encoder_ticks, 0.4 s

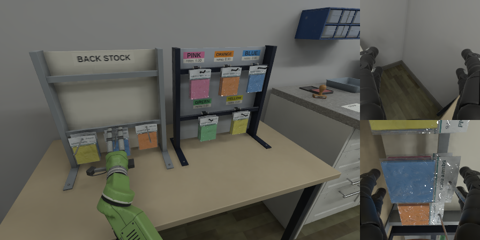R joints -42 14 47 58 -38 -48 55, 689 183 117, 98 20 0, 0 0 100, 126, tips 18 -71 147, 18 71 147, -18 70 147, -18 -70 147. L joints 58 22 74 94 122 145 -135, 324 587 371, 52 83 -20, 85 -48 21, 126, tips 18 74 147, 18 -74 147, -18 -74 147, -18 74 147. Torso joints 373. Base. Head -5 27. Camera 123 -6 509, 89 -8 -46, -9 -100 0
1568,2202,2584,2709,1614,1506,2677,126,18,-71,147,18,71,147,-18,70,147,-18,-70,147,2706,2301,2885,3115,3438,3695,508,126,18,74,147,18,-74,147,-18,-74,147,-18,74,147,373,0,0,2048,1992,2356

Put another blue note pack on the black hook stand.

1569,2203,2583,2708,1615,1507,2676,119,18,-67,146,18,70,146,-18,68,146,-18,-63,146,2706,2301,2885,3115,3438,3695,508,126,18,74,147,18,-74,147,-18,-74,147,-18,74,147,373,0,0,2048,1990,2357
